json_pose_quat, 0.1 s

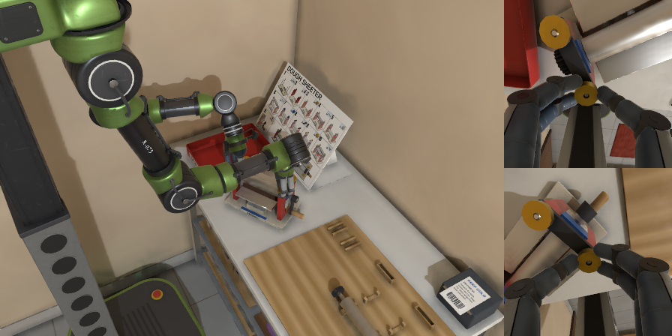R 545 -182 153, 0 -1 -100, -26 -97 1, 16, tips 0 -18 144, 12 15 145, -12 16 146. L 472 -25 153, 0 2 -100, -7 -100 -2, 17, tips 0 18 145, 12 -15 146, -12 -18 146. Base. Camera -95 -996 1223, 39 61 -69, 84 -55 0
{"right": {"position": [0.545, -0.182, 0.153], "rotation": [0.006, 0.992, -0.130, 0.003], "gripper": 0.016, "thumb": [0.000, -0.018, 0.144], "index": [0.012, 0.015, 0.145], "middle": [-0.012, 0.016, 0.146]}, "left": {"position": [0.472, -0.025, 0.153], "rotation": [0.009, -0.999, 0.037, 0.002], "gripper": 0.017, "thumb": [0.000, 0.018, 0.145], "index": [0.012, -0.015, 0.146], "middle": [-0.012, -0.018, 0.146]}, "base": [0.000, 0.000, 0.000]}

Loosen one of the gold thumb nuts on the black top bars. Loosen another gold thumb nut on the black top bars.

{"right": {"position": [0.544, -0.182, 0.153], "rotation": [-0.001, 0.982, 0.187, 0.002], "gripper": 0.001, "thumb": [0.000, -0.005, 0.140], "index": [0.012, 0.007, 0.143], "middle": [-0.012, 0.006, 0.142]}, "left": {"position": [0.471, -0.024, 0.153], "rotation": [0.000, -0.959, -0.282, 0.000], "gripper": 0.002, "thumb": [0.000, 0.004, 0.140], "index": [0.012, -0.007, 0.143], "middle": [-0.012, -0.008, 0.143]}}
